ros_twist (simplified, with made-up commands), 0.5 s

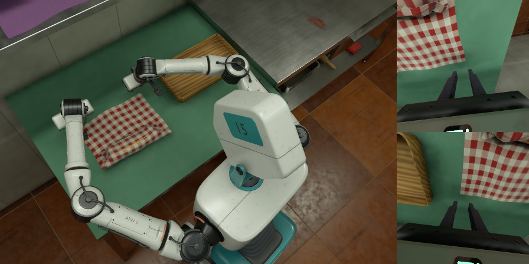R 650 -57 63, 41 -7 -91, 15 99 -1, 35. L 687 214 63, 42 -5 -91, 14 99 1, 35. Base. Camera -26 396 1235, 27 -37 -89, -71 -70 7

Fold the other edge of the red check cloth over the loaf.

right_twist: {linear: {x: -0.008, y: 0.006, z: -0.072}, angular: {x: 0.02, y: 0.00, z: 0.02}}
right_gripper: {position: 0.035}
left_twist: {linear: {x: -0.015, y: -0.002, z: -0.072}, angular: {x: -0.02, y: 0.00, z: 0.00}}
left_gripper: {position: 0.035}
cmd_vel: {linear: {x: 0.000, y: 0.000}, angular: {z: 0.000}}
